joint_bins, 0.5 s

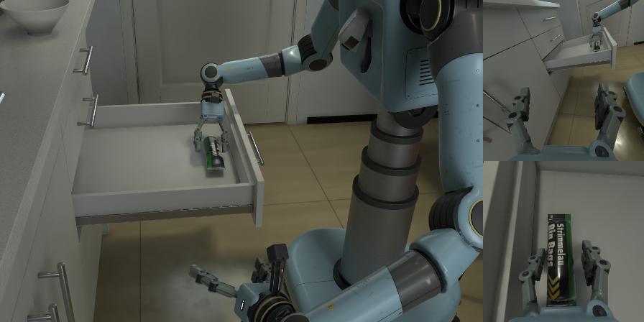R joints 7 33 79 -106 81 -105, 407 -328 40, 9 64 -76, 99 -1 11, 64. L joints 11 40 66 -56 84 -125, 460 355 180, 34 -92 -18, -90 -26 -33, 104. Torso joints 265. Camera 563 1048 800, -15 -85 -50, -99 16 3

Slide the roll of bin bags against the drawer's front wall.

188 104 61 104 152 109 158 128 128 128 128 128 128 255 128
